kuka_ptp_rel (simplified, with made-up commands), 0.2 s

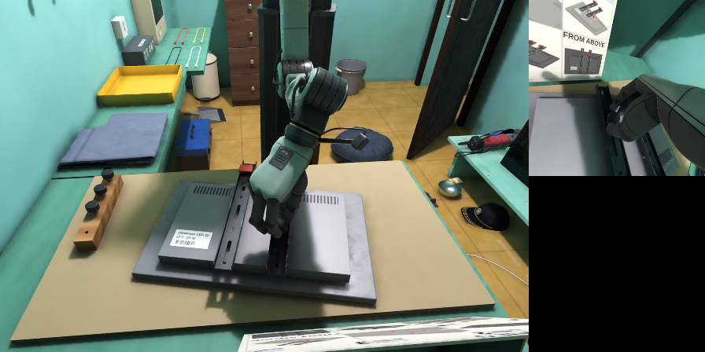R joints -15 19 96 -27 -90 43, 668 77 108, 0 0 -100, 83 -56 0, 26, tips 18 33 149, 31 78 150, 8 79 149, -13 52 67. Torso joints 684. Base. Camera 1128 142 595, -76 -16 -62, -20 98 -1

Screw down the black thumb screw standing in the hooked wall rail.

PTP_REL {A1 3.73, A2 -2.35, A3 3.48, A4 9.98, A5 5.45, A6 -16.62}
GRIP(28.0)
SET_ring({ring_x 0.0, ring_y -2.1, ring_z 4.0})
